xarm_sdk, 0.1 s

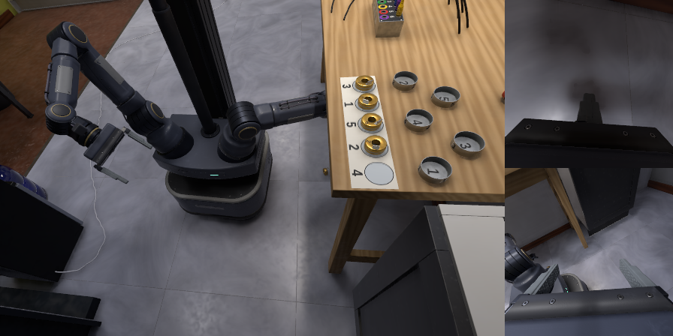R 351 -42 698, 18 78 -60, 93 -34 -17, 110. L -202 707 74, 15 45 -88, 99 -2 16, 0. Camera 725 459 1284, -53 -22 -82, -17 97 -15
right.set_servo_cartesian([351.3, -42.2, 698.3, -164.3, -51.7, 57.6])
right.set_gripper_position(850)
left.set_servo_cartesian([-202.1, 707.5, 74.5, 169.6, -26.8, 93.3])
left.set_gripper_position(0)

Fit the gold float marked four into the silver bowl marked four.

right.set_servo_cartesian([351.3, -42.2, 698.6, -164.3, -51.8, 57.6])
left.set_servo_cartesian([-178.5, 681.9, 74.5, 158.2, -17.5, 96.7])
